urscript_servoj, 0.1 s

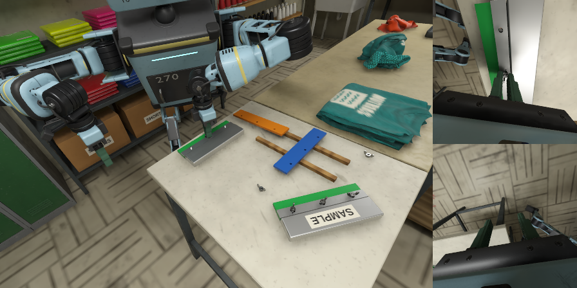R joints 129 58 -92 115 95 -92 -64, 471 -279 122, 1 0 -100, -86 -51 -1, 55. L joints 132 23 -107 124 90 -74 -159, 368 58 43, 1 0 -100, 98 18 1, 10. Torso joints 340. Base. Camera 1019 5 566, -74 9 -67, 21 97 -11
servoj([2.2550, 1.0119, -1.6121, 1.9989, 1.6569, -1.6027, -1.1222]) # right
rq_move(128) # right
servoj([2.2951, 0.3951, -1.8725, 2.1728, 1.5637, -1.2873, -2.7783]) # left
rq_move(231) # left
set_torso([0.340])
set_base([0.000, 0.000, 0.0000])

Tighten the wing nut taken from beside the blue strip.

servoj([2.2935, 0.3971, -1.8701, 2.1721, 1.5655, -1.2889, -2.8267]) # left
rq_move(215) # left
set_base([0.000, 0.000, 0.0001])
